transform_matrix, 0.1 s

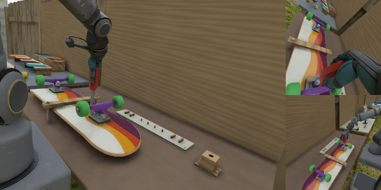R 367 154 235, 0 0 -100, 61 80 0, 39, tips 12 13 105, 18 65 105, 4 65 105. Base. Camera 33 -398 377, 72 64 -28, 68 -72 14
matrix: -0.795 0.606 -0.001 0.367 0.606 0.795 0.004 0.154 0.003 0.002 -1.000 0.235; gripper: 0.039; thumb: 0.012 0.013 0.105; index: 0.018 0.065 0.105; middle: 0.004 0.065 0.105
base: 0.000 0.000 0.000

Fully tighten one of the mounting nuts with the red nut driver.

matrix: -0.794 0.607 -0.002 0.367 0.607 0.794 0.003 0.153 0.003 0.001 -1.000 0.235; thumb: 0.012 0.013 0.104; index: 0.018 0.065 0.106; middle: 0.004 0.064 0.105
